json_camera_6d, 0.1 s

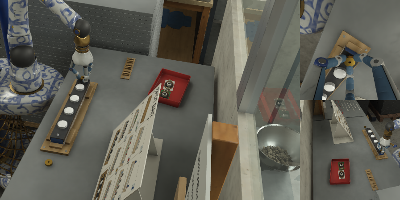R -302 -102 1670, -9 75 65, 99 13 -2, 21, tips 0 -19 145, 17 9 145, -16 9 146. Base. Camera 1110, 10 -75 -65
{"arm": {"position": [-0.302, -0.102, 1.670], "rotation": [0.103, -0.643, 0.759, 0.991, 0.134, -0.021], "gripper": 0.021, "thumb": [0.000, -0.019, 0.145], "index": [0.017, 0.009, 0.145], "middle": [-0.016, 0.009, 0.146]}, "base": [0.000, 0.000, 0.000]}

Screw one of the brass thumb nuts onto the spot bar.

{"arm": {"position": [-0.302, -0.102, 1.671], "rotation": [0.533, -0.516, 0.671, 0.842, 0.405, -0.357], "gripper": 0.006, "thumb": [0.000, -0.009, 0.141], "index": [0.004, 0.001, 0.138], "middle": [-0.005, 0.000, 0.139]}, "base": [0.000, 0.000, 0.000]}
